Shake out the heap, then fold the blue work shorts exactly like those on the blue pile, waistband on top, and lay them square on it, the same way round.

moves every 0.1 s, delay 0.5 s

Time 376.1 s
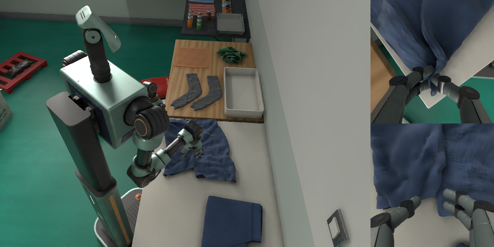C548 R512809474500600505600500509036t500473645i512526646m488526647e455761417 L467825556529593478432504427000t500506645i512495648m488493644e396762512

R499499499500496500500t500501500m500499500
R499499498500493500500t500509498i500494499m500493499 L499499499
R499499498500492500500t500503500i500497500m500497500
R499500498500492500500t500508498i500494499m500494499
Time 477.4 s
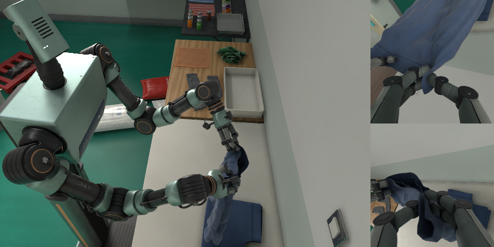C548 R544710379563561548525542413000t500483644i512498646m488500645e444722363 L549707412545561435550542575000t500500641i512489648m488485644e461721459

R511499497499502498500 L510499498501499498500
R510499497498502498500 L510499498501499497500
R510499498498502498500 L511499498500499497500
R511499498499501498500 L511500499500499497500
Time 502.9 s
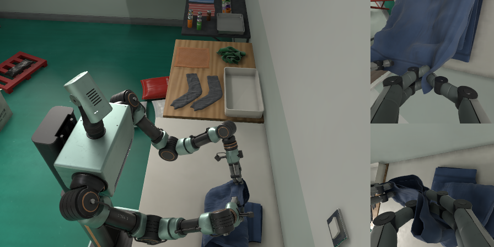C548 R559773382543574551513551415000t500483644i512498646m488500645e469774362 L564773416528574439535551578000t500499642i512488648m488484645e484776462

R514518498495503501500 L515518497504498500500
R514519497495503501500 L516519497504498500500
R514520497495503502500 L515520497505498500500
R513521498495503502500 L514521497506498500500
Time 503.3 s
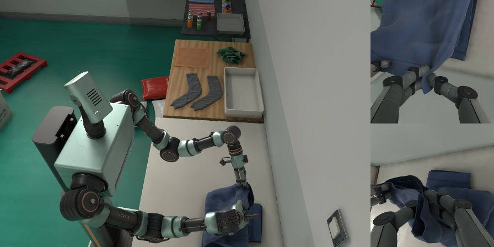C548 R565779381544577546510547412000t500483644i512498646m488500645e470773363 L570779415529578444534546582000t500499642i512488648m488484645e485774460

R513521498495503502500 L513522497506498500500
R512521498496503502500 L513522498505499500500
R510521498496503502500 L511520498505499500500
R509520499495503501500 L509520499505498501500
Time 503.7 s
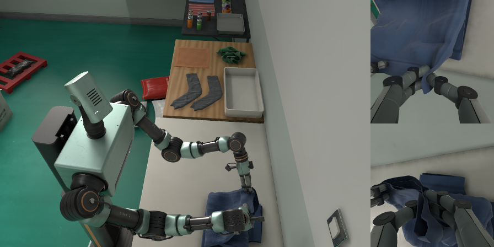C548 R572787380544581539505541409000t500483644i512498646m488500645e473770365 L577788414530581449532541585000t500499642i512488648m488484645e487772458

R507520499495503501500 L507519499504498500500
R506519499496502501500 L506519499504498500500
R505517499496502501500 L505518499504498499500
R504516499497502501500 L504516499504498499500
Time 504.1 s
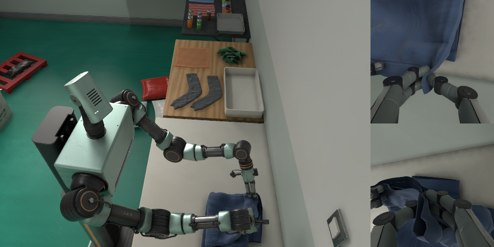C548 R578798379542585532500535406000t500483644i512498646m488500645e476767365 L584798413530585457530535589000t500499642i512488648m488484645e490768455

R503516499497502501500 L503516499504498500500
R502514499497502501500 L503514500503498500500
R501508499 L501508500502499500500
R499502500
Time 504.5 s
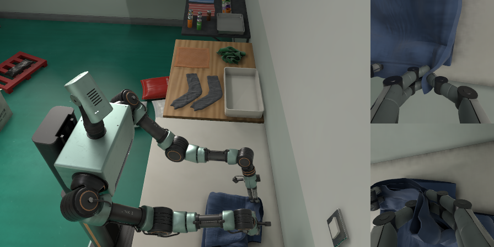C548 R582807379541588525497529404000t500483644i512498646m488500645e478765366 L587807412530588463528529592000t500499642i512488648m488484645e492766454

hold
hold
R498498499 L498499501
hold
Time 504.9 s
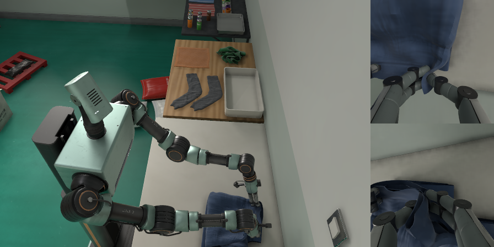C548 R584814378540589520494524403000t500483644i512498646m488500645e480762367 L589814411531589468526525594000t500499642i512488648m488484645e494763452

R499501499499500500500 L500501501
R500503499 L500503501501499499500
R500503500499500500500 L500504501
R500503499498501500500 L500504501501500500500
R500504499 L500504501501500500500
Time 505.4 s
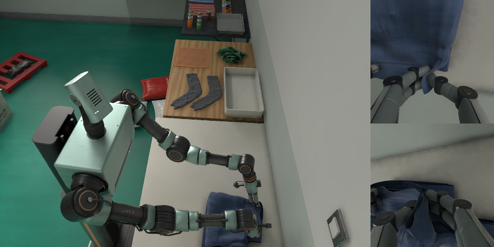C548 R584814378540589520494524403000t500483644i512498646m488500645e480762367 L589814411531590468526524594000t500499642i512488648m488484645e494763452

R500504499 L500504501502499500500
R499504499499500501500 L500505501
R499504499 L500504501501499499500
R499504499499501500500 L500504501
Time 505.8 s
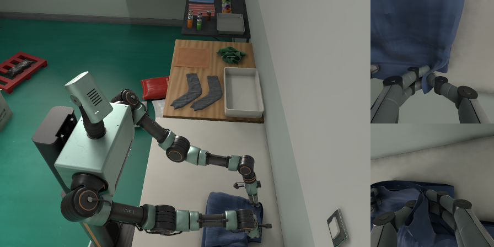C548 R584815378540590519494523403000t500483644i512498646m488500645e481761367 L590816411532590469525523594000t500499642i512488648m488484645e494763452

R499504499498501500500 L499504501501500500500
R499505499 L500504501501500500500
R499505499 L500505501
R498506499 L499506501501499500500
